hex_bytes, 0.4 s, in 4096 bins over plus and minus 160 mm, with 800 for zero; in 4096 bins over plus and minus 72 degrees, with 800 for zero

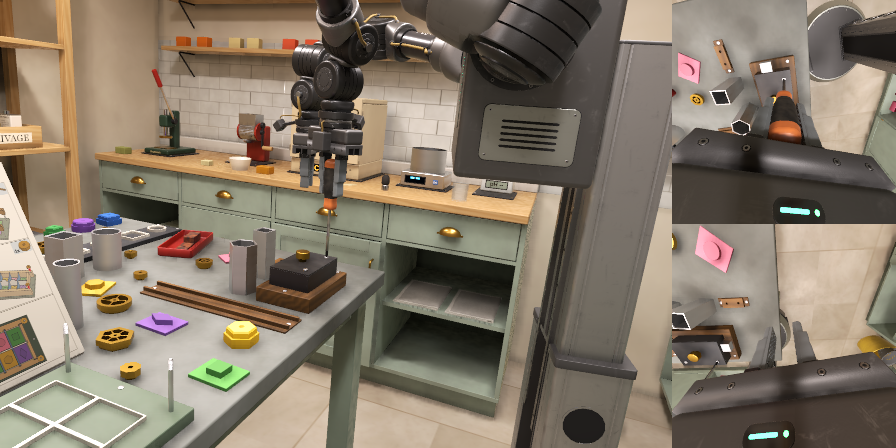R -59 205 1238, 1 100 0, 22 0 97, 25. L 3 175 994, 0 100 0, 69 0 -72, 29. Base. Camera 388, 2 24 97, 100 -7 0

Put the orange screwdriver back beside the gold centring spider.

8126997678286D996A7DD70278E6CA7FA80A6BEFF7800800800
